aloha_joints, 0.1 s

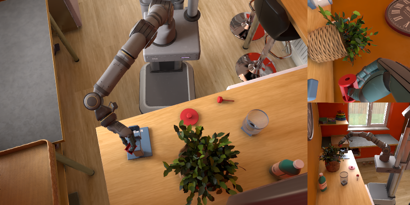R joints 11 55 -33 58 97 75 -128, 668 -130 206, 57 12 -81, 40 82 41, 10, tips 14 27 104, 18 49 105, 4 51 105. Torso joints 530. Camera 894 36 1124, -40 -7 -91, 0 100 -8
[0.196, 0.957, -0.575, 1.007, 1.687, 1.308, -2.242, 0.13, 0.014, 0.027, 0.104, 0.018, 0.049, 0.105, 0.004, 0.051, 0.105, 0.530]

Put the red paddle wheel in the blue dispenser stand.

[0.171, 0.894, -0.620, 1.067, 1.543, 1.462, -2.468, 0.00, 0.015, 0.041, 0.100, 0.017, 0.041, 0.102, 0.004, 0.044, 0.102, 0.530]
